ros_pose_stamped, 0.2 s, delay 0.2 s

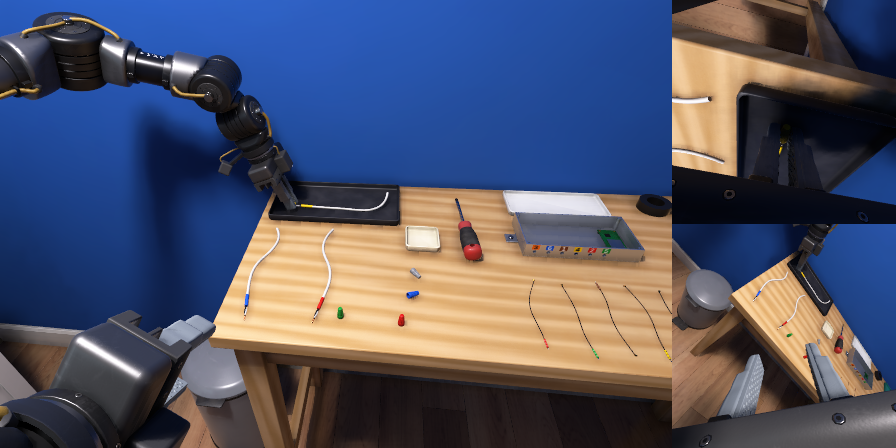R 564 139 246, 0 82 -57, 42 52 74, 45. L 509 684 20, 37 0 -93, 0 100 0, 10. Camera 721 -33 526, -12 78 -61, 99 13 -4
right_pose: {position: {x: 0.5643, y: 0.1394, z: 0.2456}, orientation: {x: -0.192, y: -0.866, z: -0.450, w: 0.101}}
right_gripper: {position: 0.0450}
left_pose: {position: {x: 0.5088, y: 0.6840, z: 0.0198}, orientation: {x: 0.000, y: 0.982, z: 0.001, w: 0.191}}
left_gripper: {position: 0.0099}

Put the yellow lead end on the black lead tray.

right_pose: {position: {x: 0.5644, y: 0.1393, z: 0.2455}, orientation: {x: -0.192, y: -0.866, z: -0.451, w: 0.101}}
left_pose: {position: {x: 0.5084, y: 0.6836, z: 0.0190}, orientation: {x: 0.000, y: 0.982, z: 0.001, w: 0.190}}
left_gripper: {position: 0.0249}
